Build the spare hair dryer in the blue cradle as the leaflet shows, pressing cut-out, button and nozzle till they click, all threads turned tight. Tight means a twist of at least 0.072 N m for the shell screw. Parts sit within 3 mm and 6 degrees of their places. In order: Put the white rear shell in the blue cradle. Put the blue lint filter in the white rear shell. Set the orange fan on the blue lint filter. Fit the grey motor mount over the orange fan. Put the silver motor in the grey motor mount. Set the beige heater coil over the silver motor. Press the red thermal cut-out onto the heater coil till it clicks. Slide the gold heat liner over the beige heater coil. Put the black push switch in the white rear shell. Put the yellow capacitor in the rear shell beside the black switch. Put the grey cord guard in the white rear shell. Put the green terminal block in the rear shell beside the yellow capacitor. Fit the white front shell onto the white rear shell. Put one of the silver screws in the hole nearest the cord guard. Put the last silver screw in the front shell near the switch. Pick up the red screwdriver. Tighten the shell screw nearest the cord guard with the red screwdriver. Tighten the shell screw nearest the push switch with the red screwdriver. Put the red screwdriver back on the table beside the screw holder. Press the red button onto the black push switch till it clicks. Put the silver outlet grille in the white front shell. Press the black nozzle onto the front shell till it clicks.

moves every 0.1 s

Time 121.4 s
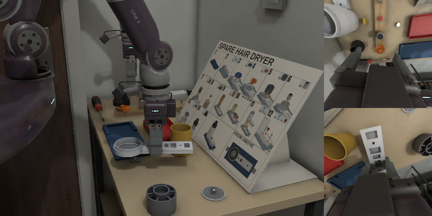C521 R496593427500600499499499400042e459480411 L474576524500600500504500400094e436466498

R477497535501533500500
R477497533501534500500
R477497533501534500500
R478497534501533501500
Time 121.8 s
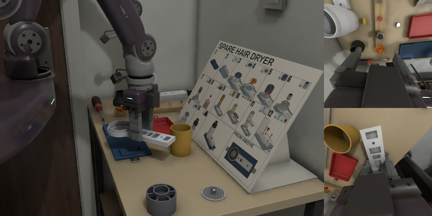C521 R485592444500600499445499416042e452479419 L474576524500600500504500400094e436466498

R478498534501533501500
R477498535501533500500
R477500534501532500500
R482510526501526501500
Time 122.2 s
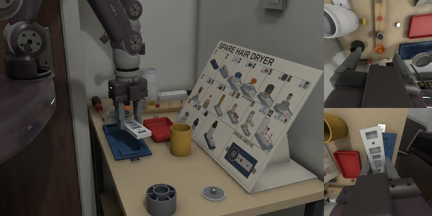C521 R476592459500600499412499453042e447480427 L474576524500600500504500400094e436466498

R489519516501517501500
R495520507501509500500
R498516501
R499510499
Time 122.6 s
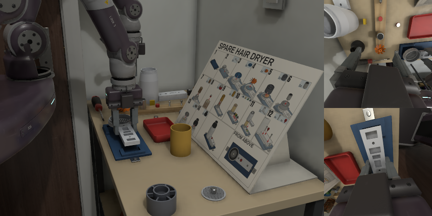C521 R473599464499600500405499468042e448486432 L474576524500600500504500400094e436466498

R500504499
hold
hold
hold
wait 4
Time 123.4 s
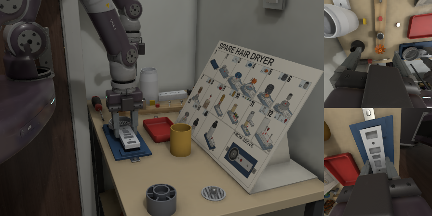C521 R473601463499600500405499468042e448487433 L474576524500600500504500400094e436466498

R499503499
R498506499
R499506499
R499505499500500499500
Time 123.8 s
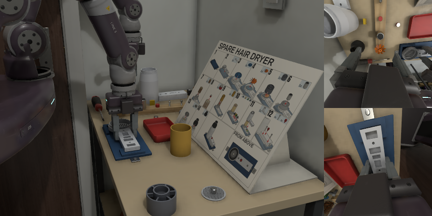C521 R473603463499600500405499468042e449488434 L474576524500600500504500400094e436466498

R499505499
R499506499
R499504499498500500500
R499501500
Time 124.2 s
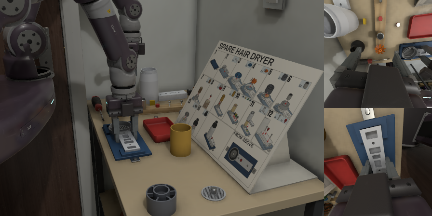C521 R473605463500600499405499468042e449490434 L474576524500600500504500400094e436466498

hold
hold
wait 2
R499500499500500500510
hold
